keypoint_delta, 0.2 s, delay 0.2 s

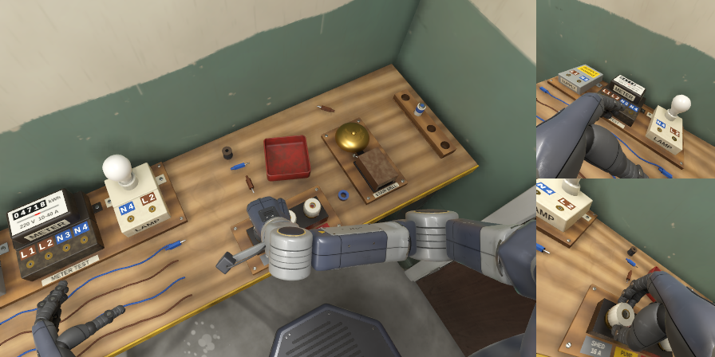R -32 771 244, 0 100 0, -33 0 94, 30, tips 15 24 124, 24 68 126, 6 70 125, -10 42 56, -22 42 51. L -336 683 89, 28 57 77, 94 0 -34, 96, tips 15 12 123, 21 -106 124, 4 -106 125, -13 -107 122, -28 -104 102. Base. Camera 854, -2 90 43, 100 2 0

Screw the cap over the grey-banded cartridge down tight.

R500500501479499511522499488t500505499i500498499m500498499r500499501l501499500 L500500500 B500500500
